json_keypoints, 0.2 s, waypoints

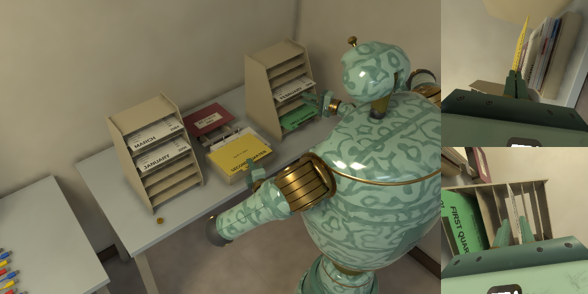R 579 -321 994, 93 36 -1, 1 0 100, 22. L 466 67 936, 94 -33 -2, -3 -1 -100, 1. Base. Camera -390 722 2041, 62 -38 -69, -57 -82 -6
{"right": {"points": [467.1, -364.0, 995.5, 578.8, -321.0, 972.9, 579.4, -321.0, 1015.3]}, "left": {"points": [352.6, 106.8, 938.4, 465.4, 66.6, 925.0, 466.0, 66.9, 946.3]}, "base": [0.0, 0.0, 0.000]}

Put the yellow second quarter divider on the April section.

{"right": {"points": [468.5, -369.0, 996.5, 580.4, -326.3, 973.9, 580.9, -326.2, 1016.4]}, "left": {"points": [391.5, 71.0, 955.9, 503.5, 30.9, 937.7, 505.0, 31.0, 957.6]}, "base": [0.0, -0.2, 0.000]}
